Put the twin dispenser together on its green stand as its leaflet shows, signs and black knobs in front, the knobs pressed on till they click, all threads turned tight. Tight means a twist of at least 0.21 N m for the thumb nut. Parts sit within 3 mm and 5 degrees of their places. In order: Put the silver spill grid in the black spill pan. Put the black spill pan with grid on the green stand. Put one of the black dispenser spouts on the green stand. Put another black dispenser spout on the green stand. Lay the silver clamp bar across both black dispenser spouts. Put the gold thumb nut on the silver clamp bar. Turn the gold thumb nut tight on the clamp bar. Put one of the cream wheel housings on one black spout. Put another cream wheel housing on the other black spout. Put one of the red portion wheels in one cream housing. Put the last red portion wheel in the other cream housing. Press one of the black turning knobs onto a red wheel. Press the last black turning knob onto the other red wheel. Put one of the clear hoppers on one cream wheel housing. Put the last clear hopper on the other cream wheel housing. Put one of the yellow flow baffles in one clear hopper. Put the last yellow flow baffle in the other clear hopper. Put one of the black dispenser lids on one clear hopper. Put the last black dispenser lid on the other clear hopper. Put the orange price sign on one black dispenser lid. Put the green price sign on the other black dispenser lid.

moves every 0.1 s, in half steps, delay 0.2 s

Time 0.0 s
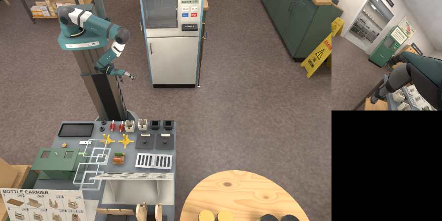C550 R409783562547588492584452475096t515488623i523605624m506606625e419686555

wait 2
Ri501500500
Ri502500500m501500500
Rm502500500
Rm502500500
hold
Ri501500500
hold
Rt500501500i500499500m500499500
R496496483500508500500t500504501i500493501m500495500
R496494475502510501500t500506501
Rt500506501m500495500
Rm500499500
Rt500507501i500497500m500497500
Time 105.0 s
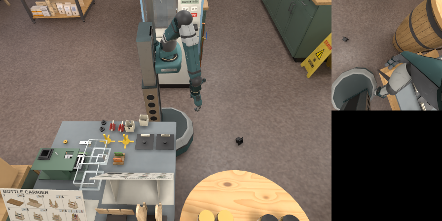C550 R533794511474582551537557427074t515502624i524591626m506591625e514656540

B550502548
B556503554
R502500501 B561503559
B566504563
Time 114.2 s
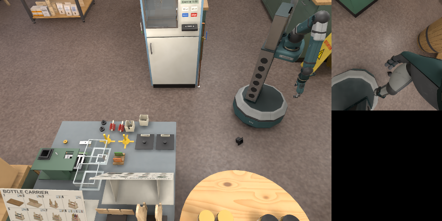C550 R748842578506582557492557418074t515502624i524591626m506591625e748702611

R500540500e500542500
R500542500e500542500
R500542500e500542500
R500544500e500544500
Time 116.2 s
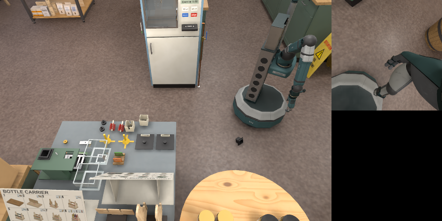C550 R748886578506582557492557418074t515502624i524591626m506591625e748747611

R500528500e501532511
R500520500e501524508
R500512500e500514503
hold
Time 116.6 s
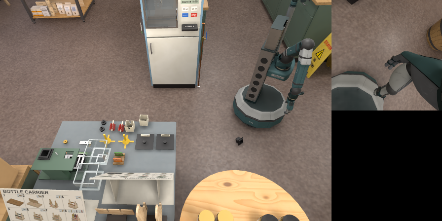C550 R748893578506582557492557418074t515502624i524591626m506591625e748754612

R500504500
hold
hold
hold
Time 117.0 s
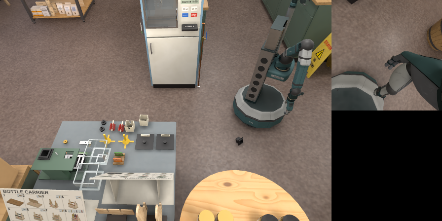C550 R748894578506582557492557418074t515502624i524591626m506591625e748756612

R469534499494512500500t500503500i500501500m500499500
R439568500487524502500t500508500i500499500m500497500
R422586501485530502500t500504500i500500499m500499500
R422586501483528504500t500499500i500498500m500499500
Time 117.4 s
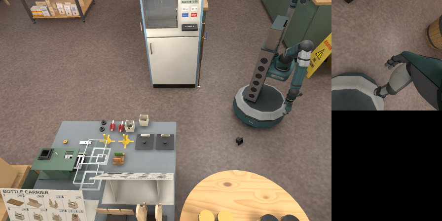C550 R745899577508583555487555418072t515504624i524592626m506591625e747757611

R421586499483528504500
R421586499483528504500
R419586501483528504500
R419586501483526507500
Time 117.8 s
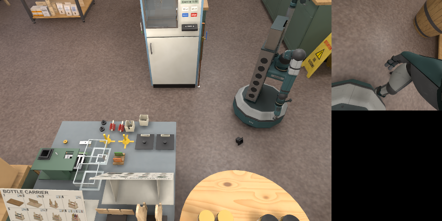C550 R729916576517589543469546417069t515505624i524590626m506589625e734769601

R421586502483524507500
R421586502483524507500
R421588502483524507500
R421586502483524507500
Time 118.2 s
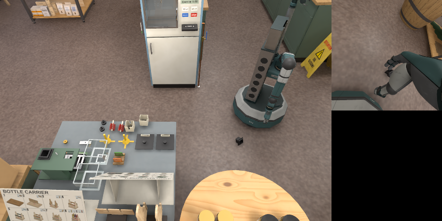C550 R714934576520593530453536419070t515505624i524589626m506589625e720785596

R421586502485522508500
R421586502484522510500
R421588502484522510500
R422586501484520510500
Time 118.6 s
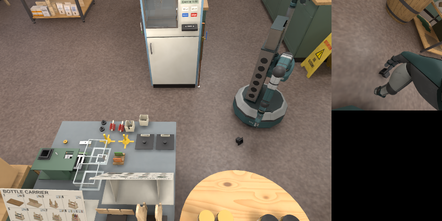C550 R698952575520597517439526425070t515505624i524589626m506589625e708803595

R422586501486520509500
R422586501486518509500
R422588501485518511500
R424586502485518511500
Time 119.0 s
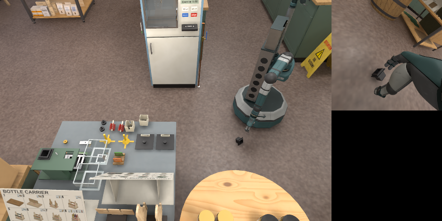C550 R683969574516599505427515433070t515505624i524589626m506589625e699823599

R424586502485518511500
R428580503485516511500
R452552503491510508500
R479520503
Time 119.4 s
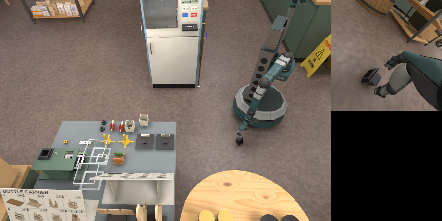C550 R668987574509599493419504442070t515505624i524589626m506589625e694844606

hold
hold
hold
hold
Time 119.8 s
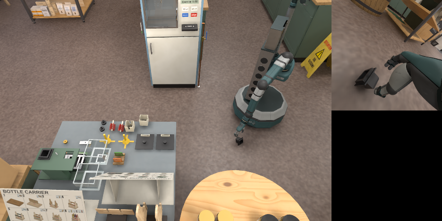C550 R663992574507599491417500444070t515505624i524589626m506589625e695853610

hold
R501526496
R499550492498502499500
R502562491
R502554491497500500500
R504536495
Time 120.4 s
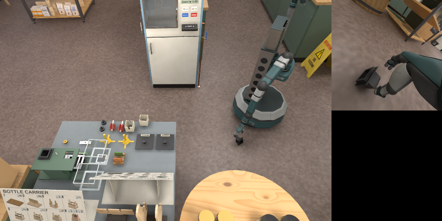C550 R663997573507599490417501444070t515505624i524589626m506589625e696859611

hold
hold
hold
hold
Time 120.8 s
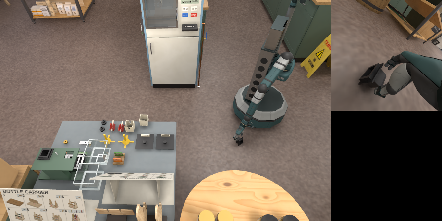C550 R664999572507599489417500444070t515505624i524589626m506589625e701868615

hold
R500498500e494496495
Re488494489
Re483492485
Re483492485
Re483494485
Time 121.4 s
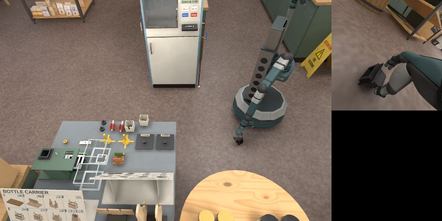C550 R664999572507599489417500444070t515505624i524589626m506589625e700868614

Re486494488
R498500499e488496489
Re492498493
R500502500e495500496
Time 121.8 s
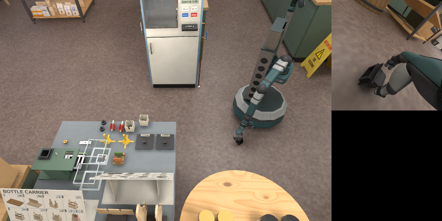C550 R664999572507599489417500444070t515505624i524589626m506589625e696867611

hold
hold
hold
hold
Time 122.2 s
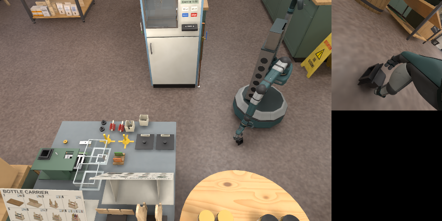C550 R664999572507599489417500444070t515505624i524589626m506589625e695867610

R503518497t500505500i500497500m500495500
R504534495500500497500t500506500
R505538497i500497500m500495500
R503528497t500505500i500496500m500495500
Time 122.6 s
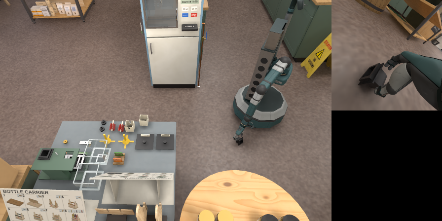C550 R664999571507599489417500444066t515507624i524588626m506587625e696868610

R501516498t500505500m500495500
R500506500i500496500m500495500
Rt500504500i500496500m500495500
Rt500504500i500496500m500495500
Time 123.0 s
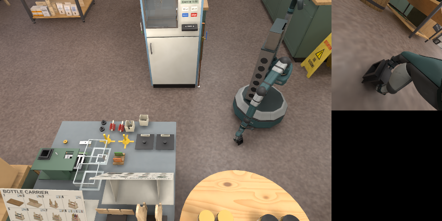C550 R664999571508599489417501444054t515513624i524584626m506581625e698874611

Rt500504500i500495500m500495500
Rt500499500i500495500m500499500
Ri500495500
Ri500494500
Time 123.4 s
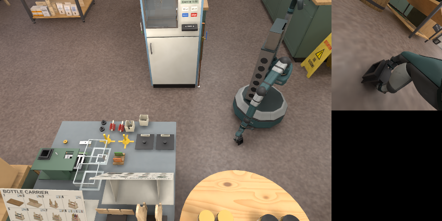C550 R664999571508599489417501444046t515516624i524578626m506576626e698875612

R500496500t500501500i500499500m500499500
R500480500t501508499i500498499m500496499
R498462499t501515498i500495498m500494498
R498452499t501517498i499492499m500493498
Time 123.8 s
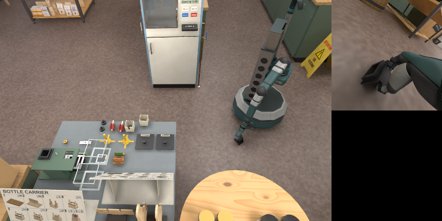C550 R665999571508599489417501444046t515514624i524575626m506576625e698874611

R500454500m500493498
R500470500t501516498i499492499m500492499
Rm500492498
hold
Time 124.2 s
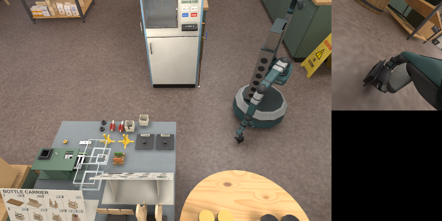C550 R664999571508599489417500444043t515517624i524575626m506575625e695865609

hold
hold
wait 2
R500454500
R500408500
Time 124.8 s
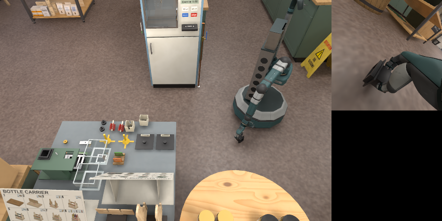C550 R664999571508599489417501444043t515516624i524574625m506574625e695863608

R500382497
R503386500
R508384499
R514386499500496500500
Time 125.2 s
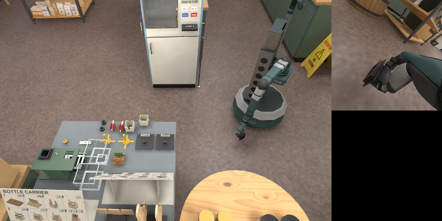C550 R664984571508599489417500444043t515516624i524574625m506574625e692848606

R527388497502492501500
R538392496502490501500
R551396497503486503500
R559400496503484503500
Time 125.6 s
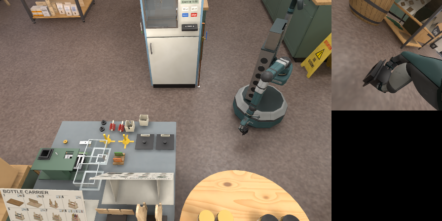C550 R667963571507599489418499442043t515516624i524574625m506574625e693825605

R565402496503482503500
R566402494503482503500
R566404494502480504500
R566404494502480504500
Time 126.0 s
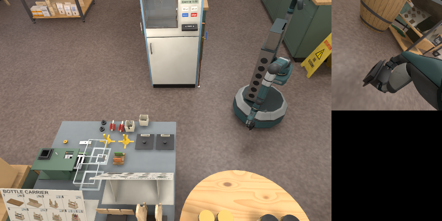C550 R679940571505600492426498433043t515516624i524574625m507574625e701804605

R568404496502480504500
R568402496502480504500
R568402496502478504500
R566402494503478503500
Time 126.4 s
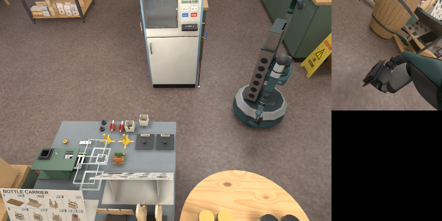C550 R692920570503600493436496423043t515516624i524574625m507574625e713785609

R566404494503478503500
R568404496502478504500
R568402496502478504500
R564408497502478504500
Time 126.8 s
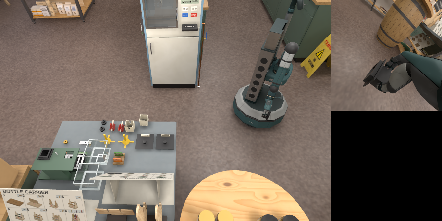C550 R705901570500600495449496414043t515516624i524574625m507574625e728767621

R542442497
R520478496500494500500
hold
R504498498
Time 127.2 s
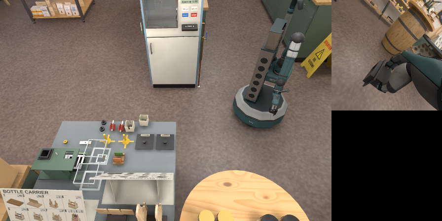C550 R715886569498600495459495409043t515516624i524574625m507574625e740756636

hold
R500496500
R500490500e498490499
R500484500e500482497
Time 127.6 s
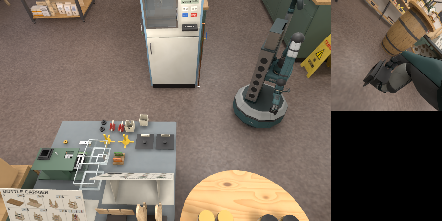C550 R715885569498600495460495409043t515516624i524574625m507574625e741756637

R500476500e500476497
R500472500e500470500
R500462500e500462500
R500458500e500458500
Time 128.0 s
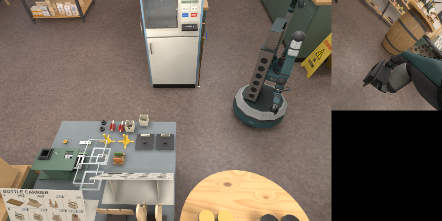C550 R715882569498600495460495409043t515516624i524574625m507574625e741753637

R500452500e502454504
R500446500e505452510
R500446500e505452510
R500452500e502454504
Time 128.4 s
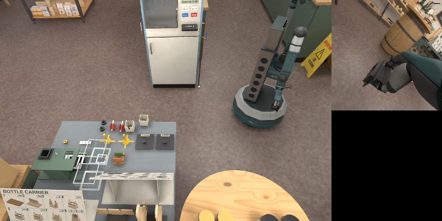C550 R715872569498600495460495409043t515516624i524574625m507574625e741745637

R500458500e500458497
R500456500e500456500
R500454500e502456501
R500458500e498456499
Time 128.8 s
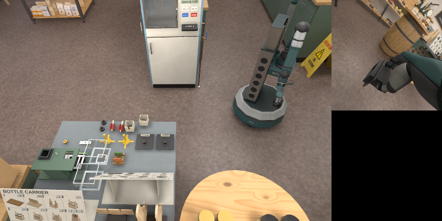C550 R715862569498600495460495409043t515516624i524574625m507574625e741735638

R500458500e500458497
R500456500e500456500
R500456500e500456500
R500456500e502456501
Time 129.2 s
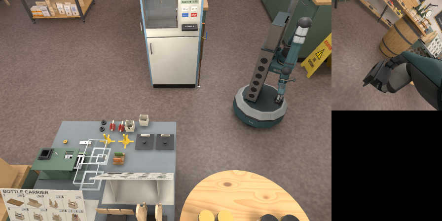C550 R715854569498600495460495409043t515516624i524574625m507574625e741726638

R501456498e502458501
R500456500e502458501
R500458500e500458500
R500458500e498458499
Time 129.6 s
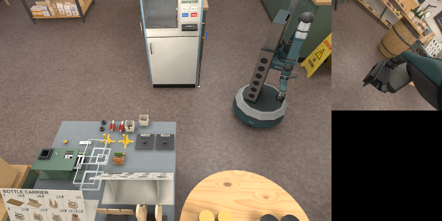C550 R715844569498600495460495409043t515516624i524574625m507574625e742717638

R500458500e500458497
R500458500e500458497
R500456500e502456501
R500456500e502456501
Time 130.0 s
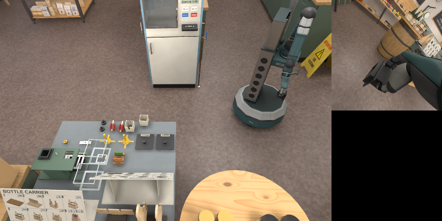C550 R715835569498600495460495409043t515516624i524574625m507574625e741708638

R500456500e500458500
R500458500e498456499
R500456500e500456500
R502456501e500456500
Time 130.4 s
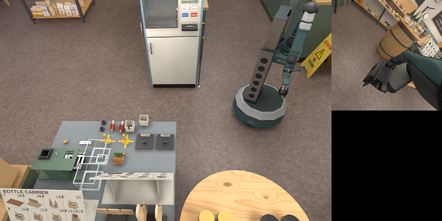C550 R715826569498600495460495409043t515516624i524574625m507574625e741699638

R500454500e502456501
R500458500e498458499
R500458500e500458500
R500460500e500458497
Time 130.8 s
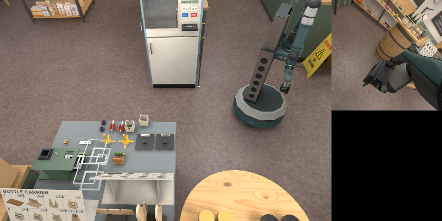C550 R715817569498600495460495409043t515516624i524574625m507574625e741690638

R500458500e498458499
R500454500e502456501
R500454500e502456501
R500456500t501517497m499493499e500456500
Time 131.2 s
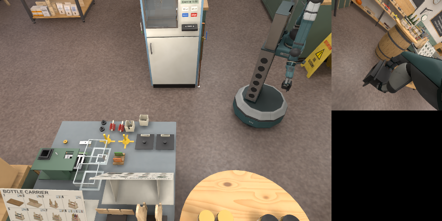C550 R715809569498600495460495409043t515516624i524574625m507574625e741682638

R501458498e498458499
R501456498e500456500
R500456500e500456500
R500456500e500456500
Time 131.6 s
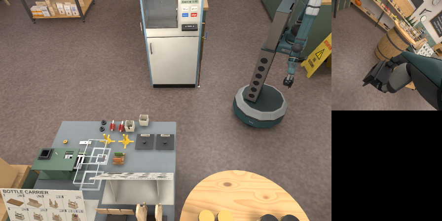C550 R715800569498600495460495409043t515517624i524575625m506575626e741673638

R500458500e498458499
R500462500e498458496
R500466500e495462490
R500474500e495468490
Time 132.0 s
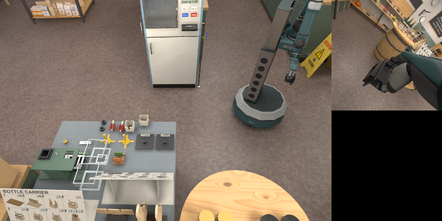C550 R715791569498600495460495409043t515517624i524575625m506575626e741664638

R500480500e498478496
R502486501e500488500
hold
hold
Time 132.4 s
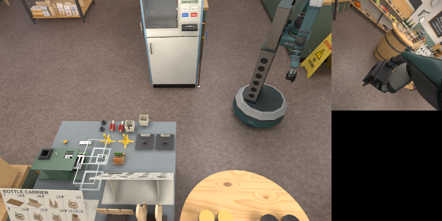C550 R715786569498600495460495409043t515517624i524575625m506575626e741657636

hold
B499500502
B497500507
B493500515
